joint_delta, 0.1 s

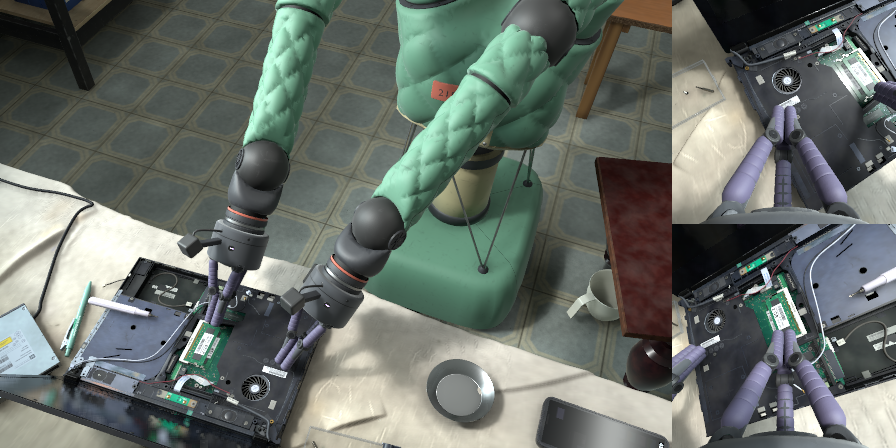R joints 8 44 66 14 122 -12 26, 803 -232 39, 73 -4 -69, 9 -98 16, 2. L joints -12 76 21 34 152 -9 34, 826 -101 39, 66 -32 -68, -8 -93 37, 2. Torso joints 83. Camera 1200 134 882, -59 -24 -77, -38 93 0

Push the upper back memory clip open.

R492589346550544485459498 L505538478486508490487498
